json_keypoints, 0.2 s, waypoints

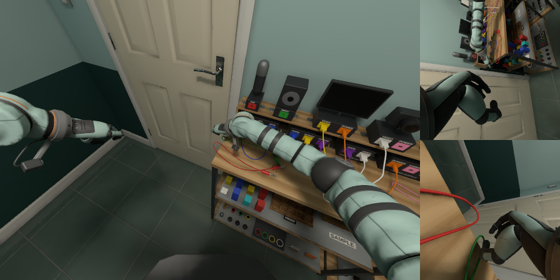R 646 -56 826, 39 -19 -90, 43 90 0, 10, tips 15 24 90, 15 55 91, 5 36 62. L 440 294 1026, 40 17 -90, -37 93 1, 10, tips 14 -23 90, 15 -56 91, 6 -37 62. Base. Head 0 41. Camera 142 1 1366, 66 0 -75, 0 -100 0
{"right": {"points": [599.2, -33.0, 934.2, 639.8, -69.3, 826.2, 652.7, -42.6, 826.2], "thumb": [14.6, 23.6, 90.3], "index": [14.5, 55.2, 91.4], "middle": [5.4, 36.4, 61.9]}, "left": {"points": [391.8, 273.5, 1134.2, 434.5, 307.7, 1026.3, 445.8, 279.3, 1026.1], "thumb": [14.4, -23.4, 90.2], "index": [14.7, -56.2, 91.3], "middle": [5.7, -36.7, 62.3]}, "base": [0.0, 0.0, 0.000], "head": [0.000, 0.721]}

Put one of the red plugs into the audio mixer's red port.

{"right": {"points": [595.9, -36.7, 963.5, 636.4, -73.2, 855.5, 649.5, -46.3, 855.5], "thumb": [14.6, 23.9, 90.7], "index": [14.4, 54.6, 91.5], "middle": [5.4, 36.5, 62.1]}, "left": {"points": [391.7, 273.4, 1134.3, 434.4, 307.6, 1026.4, 445.8, 279.1, 1026.2], "thumb": [14.4, -23.3, 90.2], "index": [14.6, -55.8, 91.3], "middle": [5.7, -36.7, 62.4]}, "base": [-0.1, 0.2, 0.000]}
